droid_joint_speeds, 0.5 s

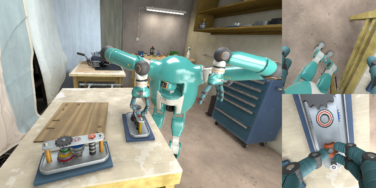R joints 126 61 -89 102 105 -81 -45, 505 -118 133, 2 1 -100, -37 93 1, 8, tips 0 -9 145, 12 16 147, -12 16 147. L joints 114 89 -57 131 -63 99 26, 358 231 218, 0 0 -100, 69 -73 0, 126, tips 0 75 145, 12 -74 147, -12 -74 147. Torso joints 388. Base. Camera 1170 75 503, -90 -26 -36, -30 95 7

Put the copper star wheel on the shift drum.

[0.00, 0.00, 0.00, 0.00, 0.00, 0.00, 0.00, 0.52, 0.000, -0.072, 0.009, 0.000, 0.057, 0.007, 0.000, 0.058, 0.007, 0.00, 0.00, 0.00, 0.00, 0.00, 0.00, 0.00, 0.00, 0.000, 0.000, 0.000, 0.000, 0.000, 0.000, 0.000, 0.000, 0.000, 0.000, 0.000, 0.000, 0.000]
